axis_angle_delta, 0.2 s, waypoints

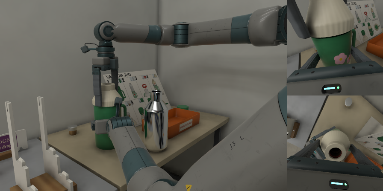R 693 -242 195, 0 0 -100, 1 -100 0, 128. L 705 -258 91, 59 -77 -24, -80 -61 0, 109. Camera 295 502 387, 31 -93 -21, -95 -31 0

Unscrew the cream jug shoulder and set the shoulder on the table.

right position: 0.0 0.0 0.0; rotation: 0.60 0.69 -0.41 0.1; gripper: 8.8
left position: 0.0 0.0 0.0; rotation: 0.50 0.78 -0.38 0.1; gripper: 9.9
